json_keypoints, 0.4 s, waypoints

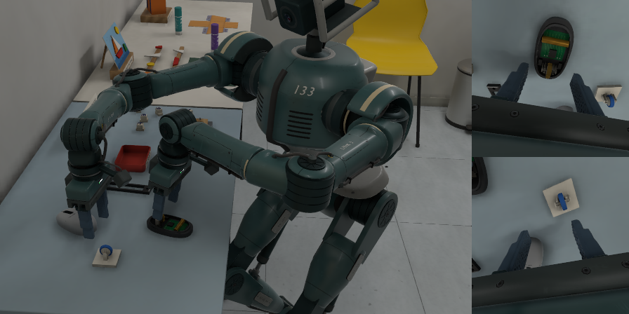R 586 -75 853, -2 2 -100, 81 58 -1, 61. L 432 -44 842, 8 -16 -98, 90 44 0, 63. Base. Camera 1014 803 1585, -58 -63 -52, -74 67 3
{"right": {"points": [588.9, -77.1, 973.3, 553.3, -98.4, 853.6, 619.3, -51.3, 853.0]}, "left": {"points": [422.5, -24.9, 960.6, 469.3, -25.5, 842.6, 395.1, -61.8, 842.3]}, "base": [0.0, 0.0, 0.000]}

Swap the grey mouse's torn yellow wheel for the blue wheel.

{"right": {"points": [590.3, -32.1, 964.6, 562.7, -57.2, 844.6, 616.2, -4.6, 844.7]}, "left": {"points": [421.5, -23.3, 957.5, 471.5, -36.8, 842.5, 402.0, -70.9, 842.4]}, "base": [-0.1, -0.1, 0.000]}
